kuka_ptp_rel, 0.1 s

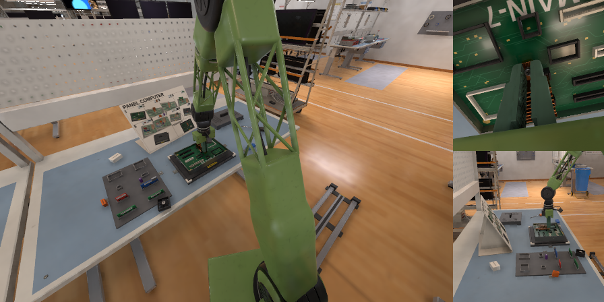R joints -17 28 120 4 33 -17, 670 195 48, -3 3 -100, -50 86 4, 8. Torso joints 550. Base. Camera 23 181 618, 74 -12 -66, -16 -99 0

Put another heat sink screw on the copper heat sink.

PTP_REL {A1 -0.01, A2 0.01, A3 -0.01, A4 -0.07, A5 0.01, A6 0.06}
GRIP(17.8)
